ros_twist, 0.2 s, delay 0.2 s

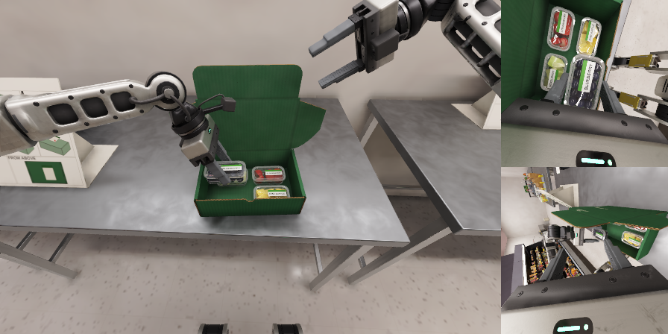R 516 -139 328, -8 85 -52, 22 -50 -84, 70. L 427 60 128, -10 -43 -90, -99 -3 12, 58. Base. Head 0 48. Camera 119 0 480, 67 0 -74, 0 -100 0

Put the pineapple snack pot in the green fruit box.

right_twist: {linear: {x: 0.000, y: 0.000, z: 0.000}, angular: {x: 0.00, y: 0.00, z: 0.00}}
right_gripper: {position: 0.070}
left_twist: {linear: {x: -0.005, y: 0.000, z: -0.031}, angular: {x: 0.00, y: 0.00, z: 0.00}}
left_gripper: {position: 0.055}
cmd_vel: {linear: {x: 0.000, y: 0.000}, angular: {z: 0.00}}
head: {pan: 0.00, tilt: 0.00}
